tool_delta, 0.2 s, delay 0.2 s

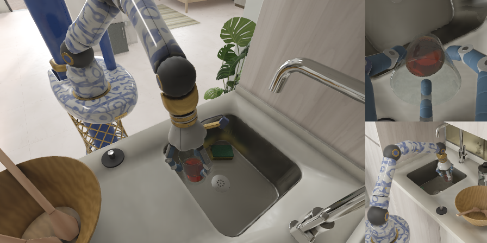R 41 433 260, 19 97 -16, -33 -9 -94, 61, tips 0 -39 146, 33 19 146, -33 19 146. Camera 710, 2 72 69, 100 -3 0

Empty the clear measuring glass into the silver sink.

R552453515498517471485t500514496i483490494m516490495
